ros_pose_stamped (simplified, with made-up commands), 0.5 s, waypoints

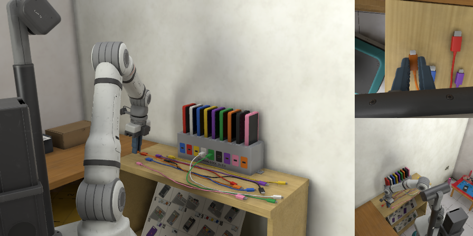R 338 435 51, -8 14 -99, 86 51 1, 12. Camera -184 -921 532, 45 86 -24, 88 -47 -4
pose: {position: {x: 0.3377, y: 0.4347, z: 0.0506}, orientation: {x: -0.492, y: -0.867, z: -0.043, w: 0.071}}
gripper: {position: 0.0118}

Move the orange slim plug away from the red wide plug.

pose: {position: {x: 0.3343, y: 0.4404, z: 0.0148}, orientation: {x: -0.492, y: -0.867, z: -0.043, w: 0.071}}
gripper: {position: 0.0000}
